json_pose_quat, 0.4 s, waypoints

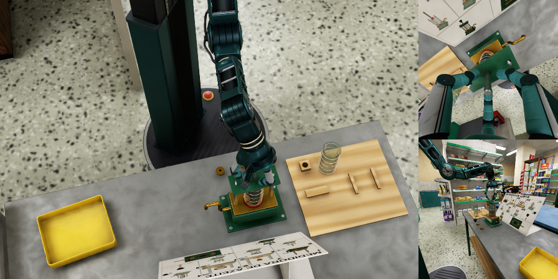R 371 -407 238, 0 0 -100, -91 41 0, 38, tips 0 -27 152, 24 14 152, -24 14 152. Base. Camera 599 -1050 1668, -23 42 -88, 90 42 -4
{"arm": {"position": [0.371, -0.407, 0.238], "rotation": [0.001, -0.545, 0.838, 0.002], "gripper": 0.038, "thumb": [0.000, -0.027, 0.152], "index": [0.024, 0.014, 0.152], "middle": [-0.024, 0.014, 0.152]}, "base": [0.000, 0.000, 0.000]}

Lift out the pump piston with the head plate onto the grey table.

{"arm": {"position": [0.372, -0.407, 0.237], "gripper": 0.025, "thumb": [0.000, -0.019, 0.152], "index": [0.018, 0.010, 0.152], "middle": [-0.018, 0.011, 0.152]}}
